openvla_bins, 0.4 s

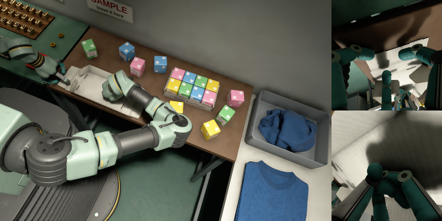R -269 -77 1031, -42 11 90, 7 99 -9, 37, tips 0 29 91, -18 -12 120, 16 -25 104. L -476 -148 1022, 23 33 92, 6 -94 32, 44, tips 0 30 133, 27 -16 133, -25 -15 132. Base. Camera 907, 9 -44 -90

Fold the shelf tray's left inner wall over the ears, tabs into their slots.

128 128 128 128 128 128 39 128 128 128 119 114 128 127 129 128 128 128 128 128 128 128 79 128 128 128 127 129 128 128 128 128 128 128 128
